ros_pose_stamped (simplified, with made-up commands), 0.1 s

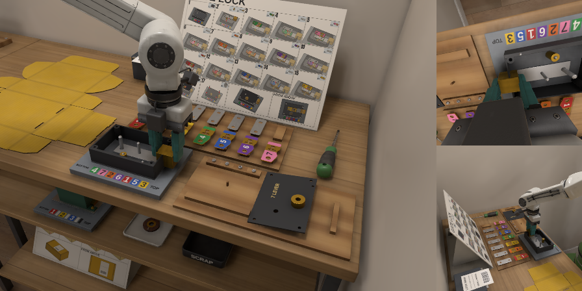R 666 29 901, 0 0 -100, -7 100 0, 38. Base. Camera 155 -299 1368, 74 31 -60, 41 -91 4
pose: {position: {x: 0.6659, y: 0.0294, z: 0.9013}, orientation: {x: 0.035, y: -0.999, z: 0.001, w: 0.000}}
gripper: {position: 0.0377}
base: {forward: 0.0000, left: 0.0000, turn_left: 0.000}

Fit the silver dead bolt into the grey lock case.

pose: {position: {x: 0.6661, y: 0.0295, z: 0.9090}, orientation: {x: 0.035, y: -0.999, z: 0.000, w: 0.000}}
gripper: {position: 0.0277}
